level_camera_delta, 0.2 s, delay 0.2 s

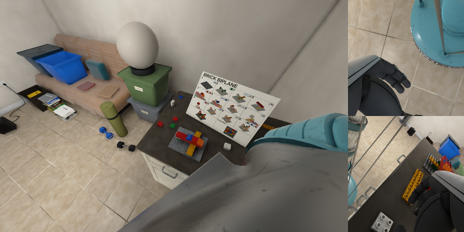R 383 569 75, -1 100 1, -90 -1 43, 26, tips 16 18 107, 16 76 108, 6 43 74. L -174 940 -319, 34 72 -60, 44 -69 -58, 52, tips 15 -13 124, 21 -80 125, 4 -80 125. Base. Head -34 49. Camera 1533, 0 75 66, 100 0 0

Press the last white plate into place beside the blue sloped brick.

R505525495499495499501t500500500i500500500m500500500 L500500500t499500500i500500500m500500500 B500500500
